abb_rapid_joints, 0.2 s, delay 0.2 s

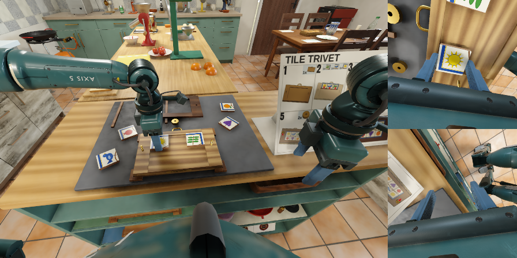R joints 114 66 -103 132 -77 90 -16, 329 -241 98, 1 1 -100, -99 16 -1, 69. L joints 106 37 -108 107 -80 78 -12, 432 135 48, 0 -1 -100, -98 -19 0, 55. Torso joints 372. Base. Camera 112 5 405, 72 4 -69, 6 -100 0
T_ROB_R: MoveAbsJ [113.7,66.4,-103.1,132.3,-77.5,89.8,-16.1], vmax, fine, tool0;
T_ROB_R: g_MoveTo 68.9;
T_ROB_L: MoveAbsJ [106.0,37.3,-108.2,107.5,-80.0,77.8,-12.1], vmax, fine, tool0;
T_ROB_L: g_MoveTo 54.9;
Set_torso [372.1];
Set_base [0.0,0.0,0.0];

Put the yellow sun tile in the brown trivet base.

T_ROB_R: MoveAbsJ [113.7,66.4,-103.1,132.2,-77.4,89.8,-16.0], vmax, fine, tool0;
T_ROB_L: MoveAbsJ [105.7,37.5,-108.4,107.2,-80.4,77.6,-12.6], vmax, fine, tool0;
T_ROB_L: g_MoveTo 45.0;
Set_base [0.1,-0.2,0.0];
